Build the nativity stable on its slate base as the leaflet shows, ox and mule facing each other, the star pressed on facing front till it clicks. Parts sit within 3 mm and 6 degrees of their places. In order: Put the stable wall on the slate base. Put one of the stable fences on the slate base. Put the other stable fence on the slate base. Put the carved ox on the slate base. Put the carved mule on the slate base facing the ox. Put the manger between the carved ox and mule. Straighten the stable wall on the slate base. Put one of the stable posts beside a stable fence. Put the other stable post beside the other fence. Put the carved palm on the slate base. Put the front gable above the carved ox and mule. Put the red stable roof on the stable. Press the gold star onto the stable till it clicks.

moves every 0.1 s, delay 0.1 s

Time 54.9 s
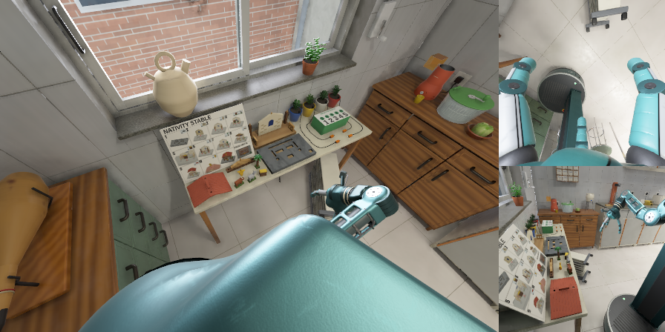C555 R580672321509599509569500428148t500416653i573542653m427542653e534633268 E449555

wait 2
R499500501
B500500499
B500500498
B500500497
R499500500 B500500497
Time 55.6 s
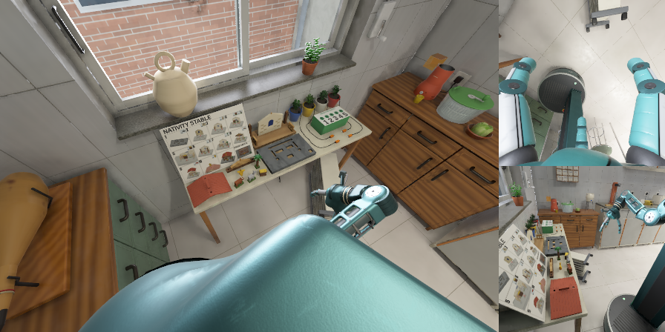C555 R580673321509599509569500428148t500416653i573542653m427542653e534633268 E449555

R499500501500499500500 B500500496
R498500501 B500500496
R498499501 B500500495
R497500502 B500500495
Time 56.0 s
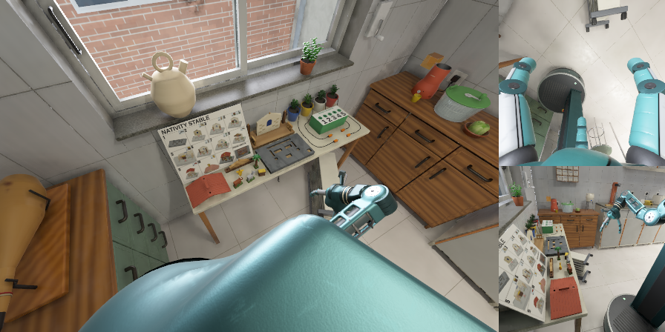C554 R580673321509599509570500428148t500416653i573542653m427542653e534633268 E449555

R497500502500499500500 B500500494
R496500503 B500500494
R496500503500499500500 B500500493
R496500503500499500500 B500500493
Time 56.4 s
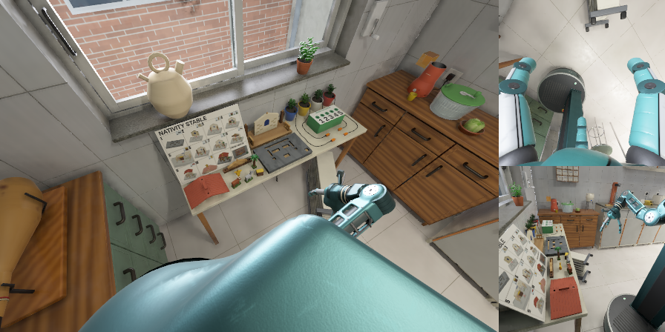C554 R578672322509599509570500429148t500416653i573542653m427542653e533633268 E449555

R496500503500498500500 B500500492
R495500503500498500500 B500500492
R495500503500498500500 B500500491
R495500504 B500500491
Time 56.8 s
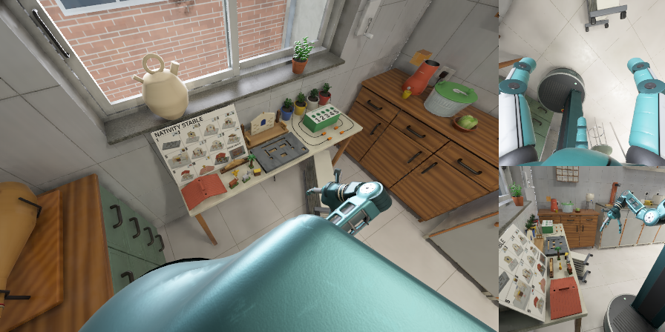C555 R576673324509599509572500430148t500416653i573542653m427542653e532633269 E449555

R494499504500499500500 B500500490
R494499504500498500500 B500500490
R493500504 B500500489
R493500505500498500500 B500500489
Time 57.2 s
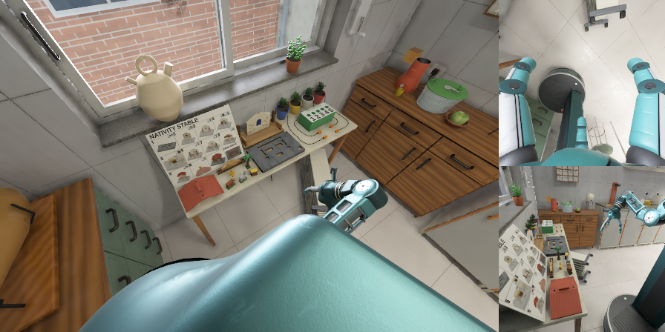C555 R574672325509599509573500432148t500416653i573542653m427542653e531634270 E449555

R493500505500498500500 B500500488
R493500505500497500500 B500500488
R492500505 B500500487
R491500505500498500500 B500500487
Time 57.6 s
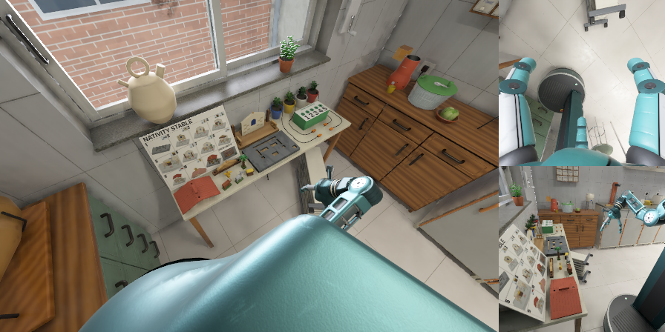C555 R571672327509599509576500435148t500416653i573542653m427542653e530634271 E449555

R491500505500497500500 B500500486
R491500505500497500500 B500500486
R491500505500497500500 B500500485
R490500505500497501500 B500500485
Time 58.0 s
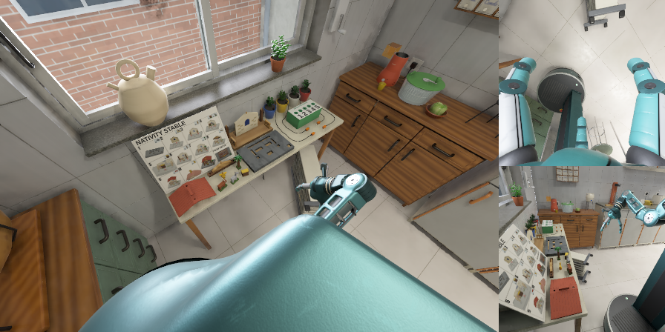C554 R567672330508599510578499437148t500416653i573542653m427542653e528634272 E449555

R489500506500497501500 B500500484
R489500506500497500500 B500500484
R489500506500497500500 B500500483
R489500506501497500500 B500500483
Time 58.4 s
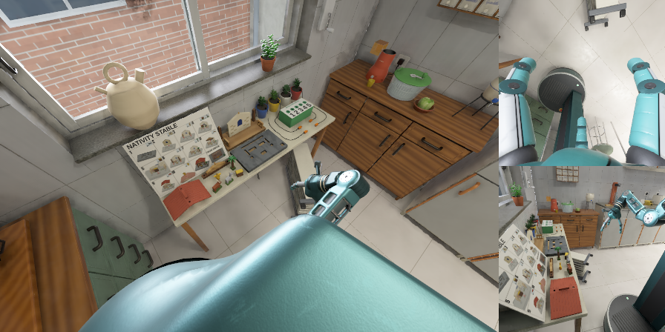C555 R563673332507599510581500441148t500416653i573542653m427542653e527635273 E449555

R488500506501497500500 B500500483
R487500506500497500500 B500500483
R487500506500497500500 B500500482
R487500506500497500500 B500500481
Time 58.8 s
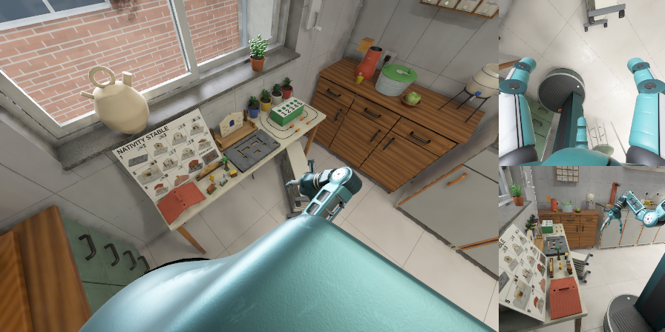C554 R558673335507599511583500445148t500416653i573542653m427542653e524635274 E449555

R487500505500497500500 B500500481
R487500505500496500500 B500500480
R486500506500496500500 B500500480
R485499506500496500500 B500500480
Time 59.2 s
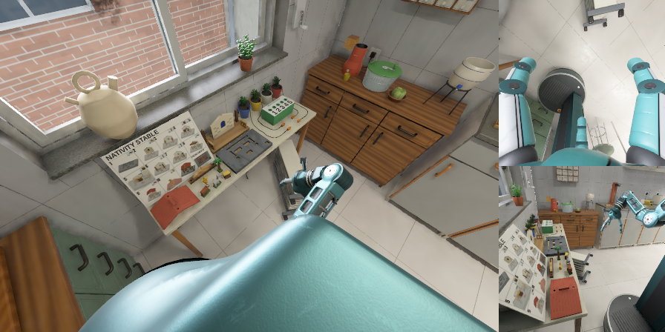C555 R552673337507599511586500449148t500416653i573542653m427542653e522636274 E449555

R484500506500496500500 B500500480
R485500505500496500500 B500500479
R485500505500496500500 B500500478
R484500505500496501500 B500500478
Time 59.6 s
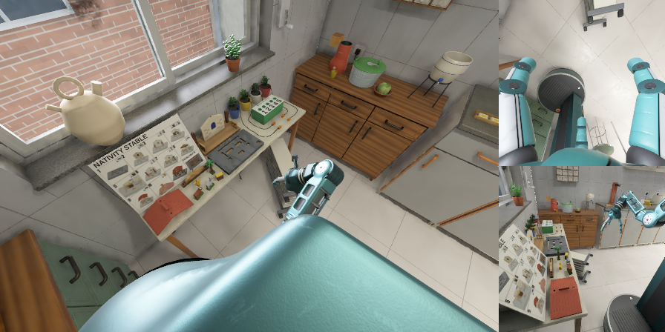C555 R546673339506599511589500454148t500416653i573542653m427542653e519637275 E449555

R483500505500496501500 B500500479
R483500505500496500500 B500500479
R483500504500495500500 B500500478
R483500504500495500500 B500500477
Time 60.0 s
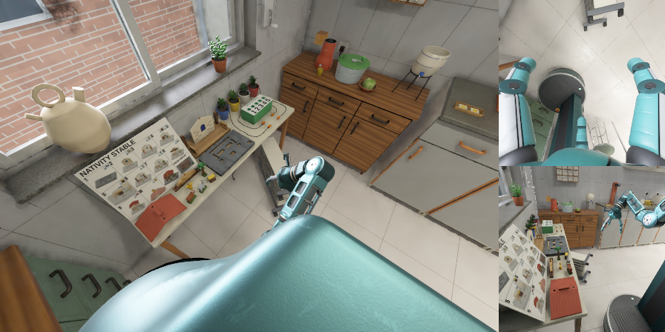C555 R539673342505599512591500459148t500416653i573542653m427542653e517637276 E449555

R483500504500496500500 B500500476
R483500504500496500500 B500500477
R482500504500495500500 B500500477
R481499504500495500500 B500500476
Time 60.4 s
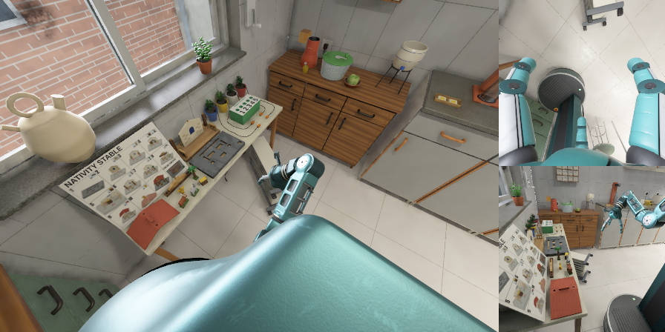C554 R531673343505599512594500466148t500416653i573542653m427542653e514638277 E449555

R481499503500496500500 B500500476
R481500503500496501500 B500500476
R481501502500495501500 B500500476
R480500502500495500500 B500500475
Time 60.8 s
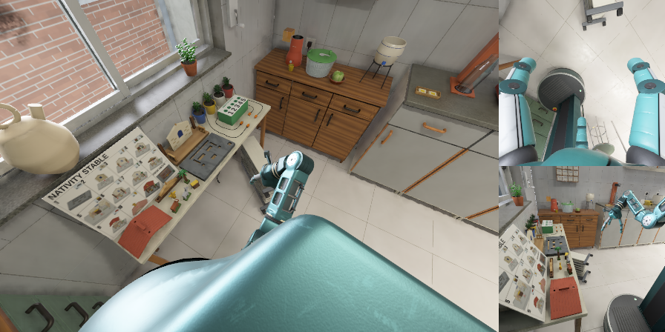C555 R523672345504599512596500472148t500416653i573542653m427542653e511638278 E449555

R480500502500495500500 B500500475
R480500502500495500500 B500500475
R480500501500495500500 B500500475
R480500500500495500500 B500500474
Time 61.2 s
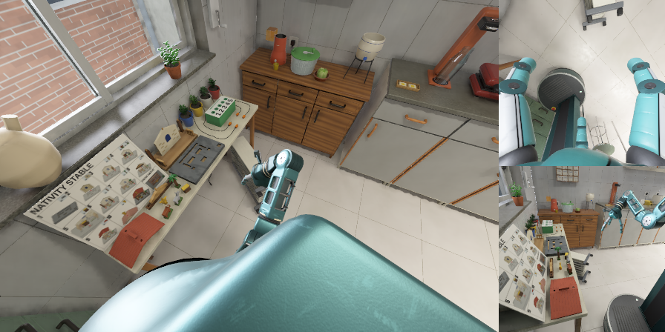C555 R515673346503599512598500479148t500416653i573542653m427542653e507639278 E449555

R480500500500495500500 B500500474
R480500500500495501500 B500500474
R479500500500495501500 B500500475
R479500499500495500500 B500500475
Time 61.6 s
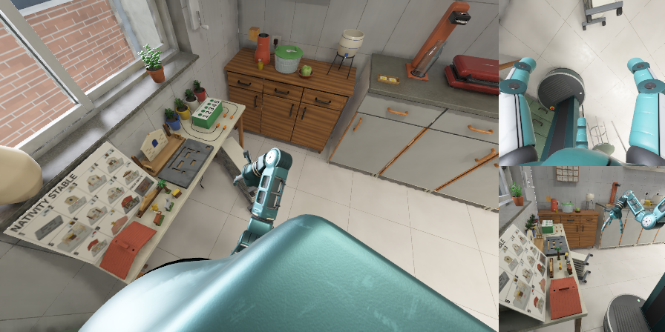C554 R506673346502599513599500486148t500416653i573542653m427542653e504640278 E449555

R479500499500495500500 B500500474
R479500498500495500500 B500500473
R479499498500495500500 B500500474
R479499498500495500500 B500500474
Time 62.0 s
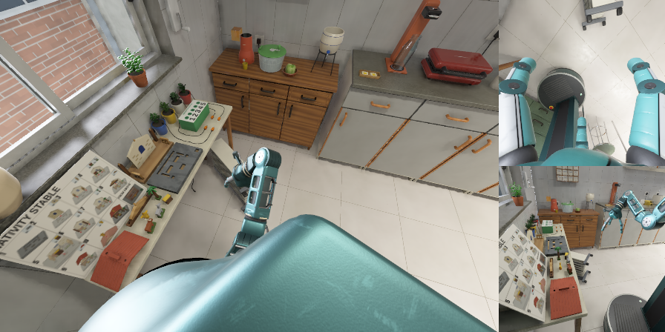C554 R497673345501599513600500494148t500416653i573542653m427542653e501640277 E449555

R479500498500495501500 B500500474
R479501497500495501500 B500500473
R479500496500495500500 B500500474
R479500496500494500500 B500500474
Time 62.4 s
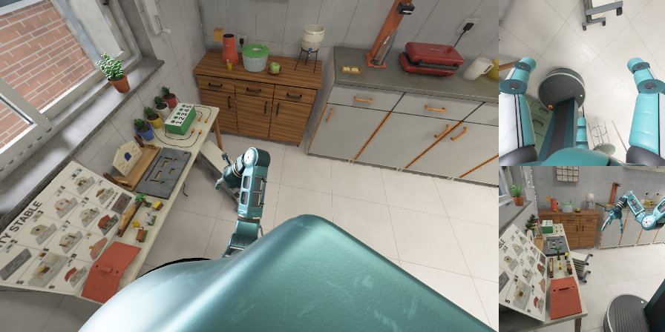C555 R488673344500599513600500501148t500416653i573542653m427542653e497641277 E449555

R479500496500494500500 B500500474
R479500495500495500500 B500500474
R480500495500495500500 B500500474
R480500495500495501500 B500500473
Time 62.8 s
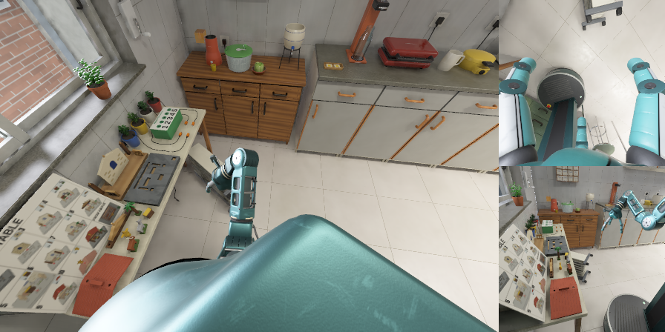C555 R479672342499599513600499509148t500416653i573542653m427542653e494641276 E449555

R480500494500495501500 B500500473
R479500493500495500500 B500500474
R480499493500495500500 B500500474
R480500493500495500500 B500500474
